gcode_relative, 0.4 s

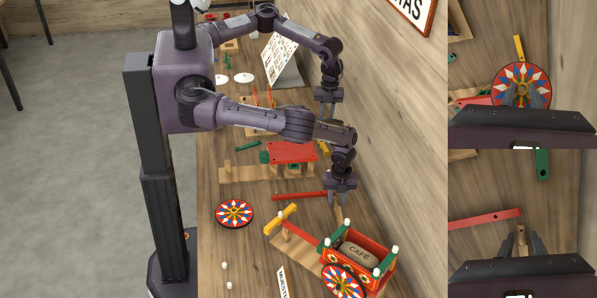R 550 -196 23, 0 0 -100, 100 -10 0, 36. L 575 127 169, -4 -14 -99, 97 -26 -1, 26. Base. Camera 142 -1282 1153, 1 79 -62, 100 -5 -5

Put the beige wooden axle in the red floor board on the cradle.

T1 G91 G1 X-0.7 Y0.1 Z-5.7 A0.0 B0.0 C0.0 S0.0
T2 G91 G1 X0.0 Y0.0 Z0.0 A0.0 B0.0 C0.0 S0.2
